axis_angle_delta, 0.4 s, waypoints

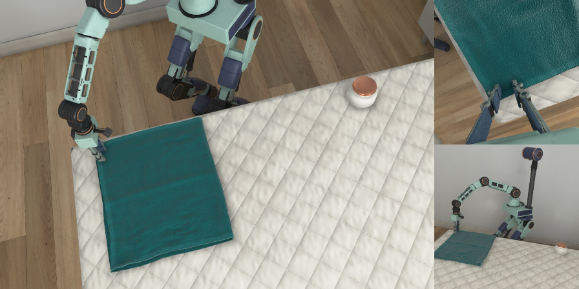R 659 -57 650, 0 0 -100, 80 60 0, 31. Camera 1014 790 2039, -37 -31 -88, -52 85 -8

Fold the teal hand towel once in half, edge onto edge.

position: -0.6 -0.6 -0.1; gripper: 2.8
